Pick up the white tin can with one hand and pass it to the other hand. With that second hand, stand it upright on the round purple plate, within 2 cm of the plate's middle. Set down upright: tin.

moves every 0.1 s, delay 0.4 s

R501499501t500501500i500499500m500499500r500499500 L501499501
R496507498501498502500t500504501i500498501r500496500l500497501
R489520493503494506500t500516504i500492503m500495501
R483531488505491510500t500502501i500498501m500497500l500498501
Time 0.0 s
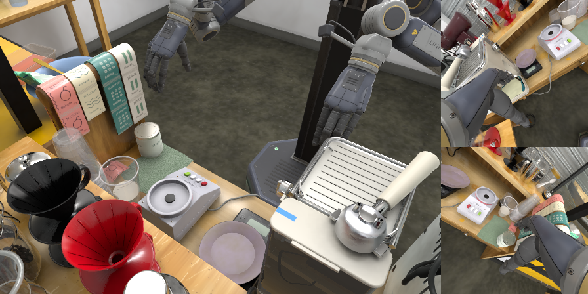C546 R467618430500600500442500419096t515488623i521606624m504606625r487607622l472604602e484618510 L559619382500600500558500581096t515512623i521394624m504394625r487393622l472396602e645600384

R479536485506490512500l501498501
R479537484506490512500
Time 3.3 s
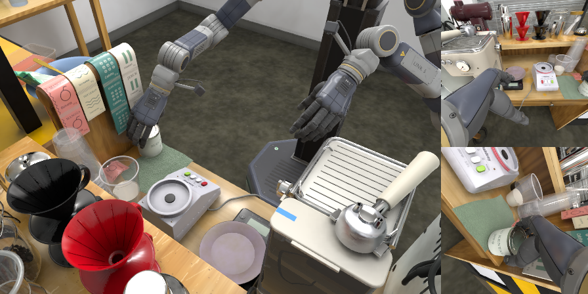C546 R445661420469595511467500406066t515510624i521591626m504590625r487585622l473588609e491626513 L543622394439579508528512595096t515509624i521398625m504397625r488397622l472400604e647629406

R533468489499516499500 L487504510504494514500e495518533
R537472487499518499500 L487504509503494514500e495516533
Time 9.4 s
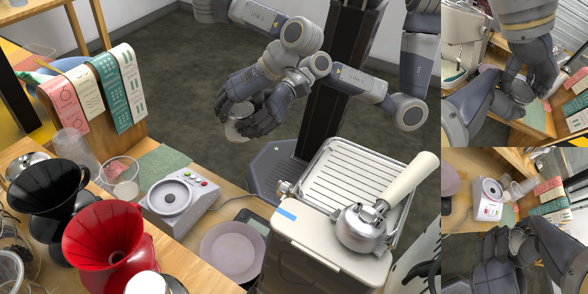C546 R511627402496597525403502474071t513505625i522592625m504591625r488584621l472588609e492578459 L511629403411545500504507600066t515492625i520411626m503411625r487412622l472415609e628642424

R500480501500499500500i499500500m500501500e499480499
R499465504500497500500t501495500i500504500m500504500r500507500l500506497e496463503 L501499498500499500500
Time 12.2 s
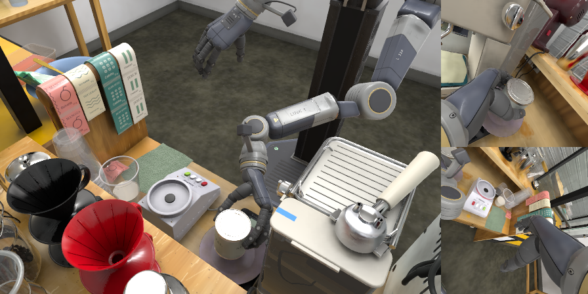C546 R500607426488597522418503443096t515491624i521602625m504602625r487602621l472602603e476551489 L504648334435540435429500571066t514492625i520411626m503411625r487412622l472415609e592621408

L503510500501500497500
L503511500501500498500
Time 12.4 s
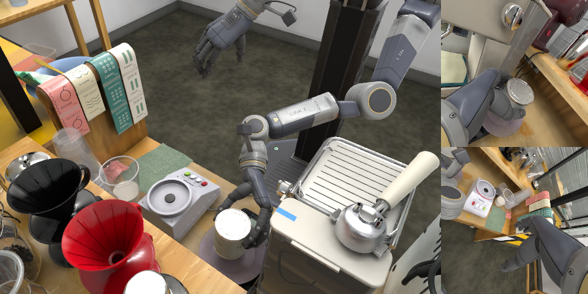C546 R500607426488597522418503443096t515491624i521602625m504602625r487602621l472602603e476551489 L504648335435540435429500571066t514492625i521412625m504411625r487412622l472415609e592621408

L503509500501500499500
L502506501
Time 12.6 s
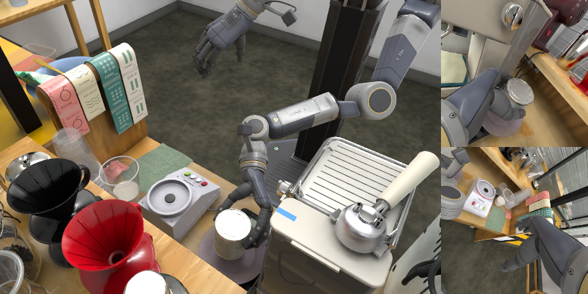C546 R500607426488597522418503443096t515491624i521602625m504602625r487602621l472602603e476551489 L505649334436541435429500571066t514492625i521412625m504411625r487412622l472415609e591621408

L502504501
L501501501
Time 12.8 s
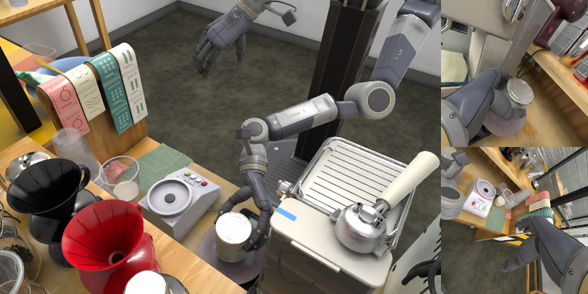C546 R500607426488597522418503443096t515491624i521602625m504602625r487602621l472602603e476551489 L505652334437543436429501571066t514492625i521412625m504411625r487412622l472415609e591621409

hold
hold
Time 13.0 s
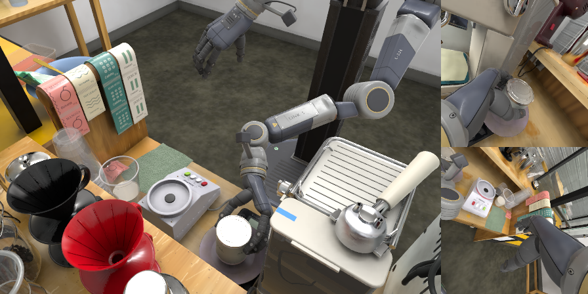C546 R500607426488597522418503443096t515491624i521602625m504602625r487602621l472602603e476551489 L505654334437543436429501571066t514492625i521412625m504411625r487412622l472415609e591621409

L502500501t503472496i499516499m501509499r500504500
Lt501490500i500505500m500503500r500501500
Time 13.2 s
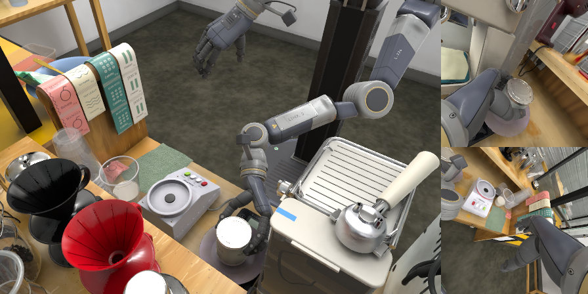C546 R500607426488597522418503443096t515491624i521602625m504602625r487602621l472602603e476551489 L505654334437543436429501571066t514493625i521412625m504411625r487412622l472415609e591621409

Lt500501500i500499500m500499500r500499500l500499500
Lt500502500i500498500m500498500r500498500l500497500
Lt500502500i500496500m500496500r500496500l500496500
Lt500503500i500496500m500496500r500495500l501498500
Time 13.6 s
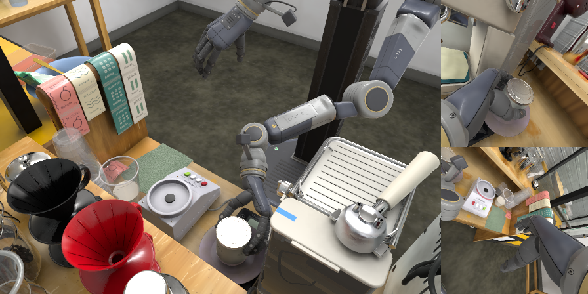C546 R500607426488597522418503443096t515491624i521602625m504602625r487602621l472602603e476551489 L505654334437543436429501571067t515493625i521411625m504411625r487412622l472415609e590621409

Lt501508500i500494500m500494500r500495500l501494498
Lt501506500i500498500m500498500l500493498
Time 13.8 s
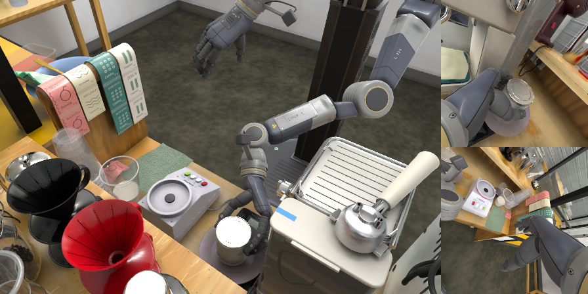C546 R500607426488597522418503443096t515491624i521602625m504602625r487602621l472602603e476551489 L505654334437543436429501571071t514495624i521410625m504409625r487411622l472414609e590621409

L502497502t501505500i500497500m500498500r500496500l499492497
L506490509t500504500i500496500m500497500r500494500l499493497
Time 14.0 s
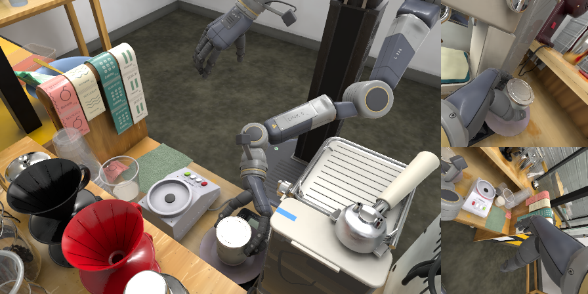C546 R500607426488597522418503443096t515491624i521602625m504602625r487602621l472602603e476551489 L505655334437543436429501571074t514497624i521407625m504407626r487408622l472411609e590621409

L512481517i500496500l500495498
L514473525
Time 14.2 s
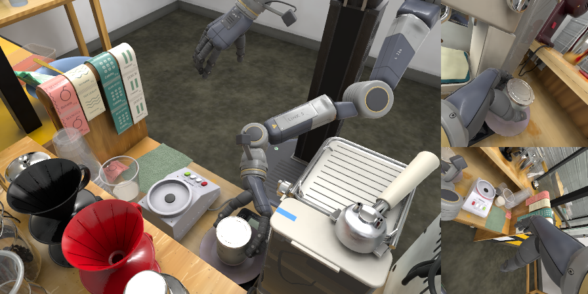C546 R500607426488597522418503443096t515491624i521602625m504602625r487602621l472602603e476551489 L505655334437543436429501571083t515502625i521404625m504404626r487406622l473407608e590621409

L512469531
L507469534
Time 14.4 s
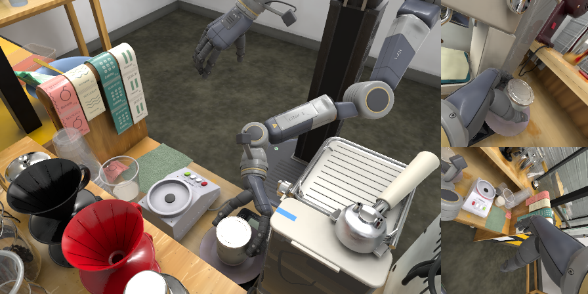C546 R500607426488597522418503443096t515491624i521602625m504602625r487602621l472602603e476551489 L506653336437543436429501571086t515504624i521403625m504403626r487403622l472404606e593622409

L502470534e500501502
L500474529
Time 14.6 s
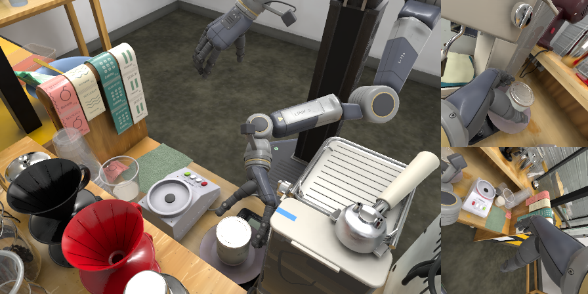C546 R500607426488597522418503443096t515491624i521602625m504602625r487602621l472602603e476551489 L509647341437543436429501571090t515506624i521401625m504401626r487400622l472401605e598626410

L501479522
L502489513
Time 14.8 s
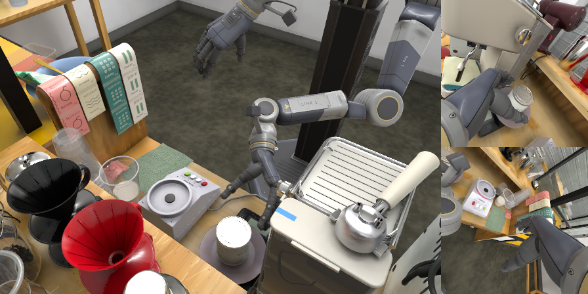C546 R500607426488597522418503443096t515491624i521602625m504602625r487602621l472602603e476551489 L511640348437543436429501571090t515506624i521401625m504401626r487400622l472400605e600628411

L501496504500500500500
hold
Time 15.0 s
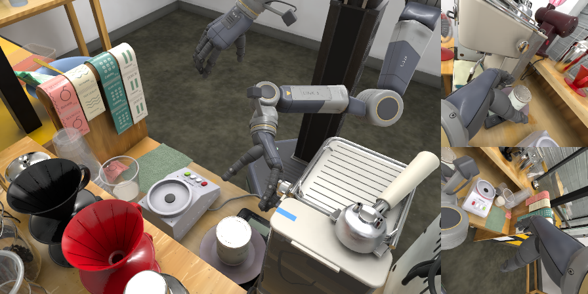C546 R500607426488597522418503443096t515491624i521602625m504602625r487602621l472602603e476551489 L511635355437543436429501571090t515506624i521401625m504401626r487400622l472400605e600628411

hold
L501499501
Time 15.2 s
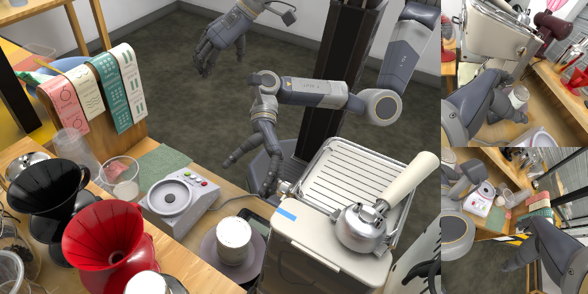C546 R500607426488597522418503443096t515491624i521602625m504602625r487602621l472602603e476551489 L512632358437543436429501571090t515506624i521401625m504401626r487400622l472400605e599628412

hold
hold
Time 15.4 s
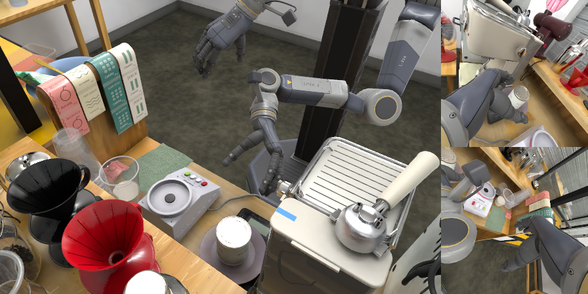C546 R500607426488597522418503443096t515491624i521602625m504602625r487602621l472602603e476551489 L511632358437544436429501571090t515506624i521401625m504401626r487400622l472400605e599628412

hold
hold
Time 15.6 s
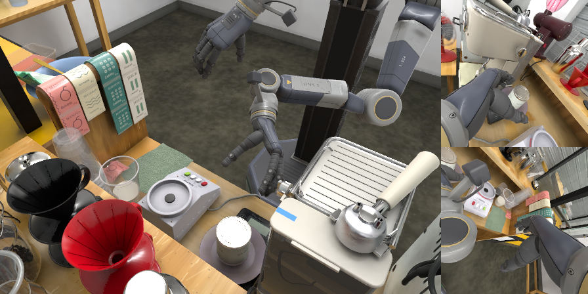C546 R500607426488597522418503443096t515491624i521602625m504602625r487602621l472602603e476551489 L511632358437544436429501571090t515506624i521401625m504401626r487400622l472400605e599628412

hold
hold
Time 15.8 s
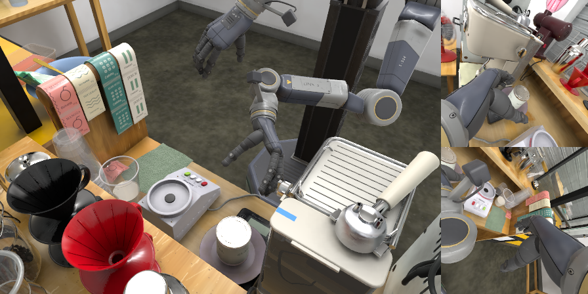C546 R500607426488597522418503443096t515491624i521602625m504602625r487602621l472602603e476551489 L511632358437544436429501571090t515506624i521401625m504401626r487400622l472400605e599628412

hold
hold
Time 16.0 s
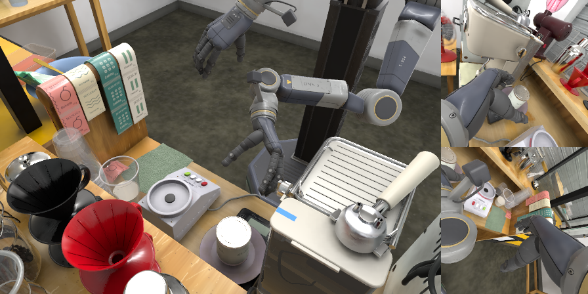C546 R500607426488597522418503443096t515491624i521602625m504602625r487602621l472602603e476551489 L511632358437544436429501571090t515506624i521401625m504401626r487400622l472400605e599628412

hold
